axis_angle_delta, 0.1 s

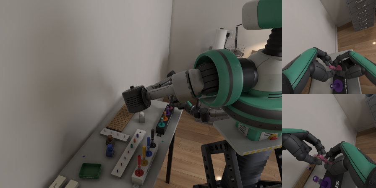R 467 163 74, 45 87 -21, 89 -45 1, 7, tips 14 34 124, 25 55 126, 4 56 125, -11 42 56, -22 41 51. L 464 168 111, -1 -1 -100, -99 17 1, 20, tips 15 -29 125, 24 -64 125, 6 -65 125, -10 -40 66, -22 -39 59. Base. Camera -552 608 840, 82 -20 -54, -24 -97 0

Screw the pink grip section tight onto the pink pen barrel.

right position: 0.0 0.0 -0.1; gripper: 0.0; thumb: 0.2 2.7 -1.1; index: -0.4 -1.5 -0.7; middle: 0.0 -1.3 -0.6; ring: 0.0 0.0 0.0; little: 0.1 -0.1 0.1
left position: 0.1 -0.1 0.0; rotation: 0.02 0.00 1.00 29.0; gripper: 2.0; thumb: 0.0 0.0 0.0; middle: 0.0 -0.1 -0.1; ring: 0.0 0.0 0.0; little: 0.0 0.1 0.0
base: 0.0 0.0 0.0
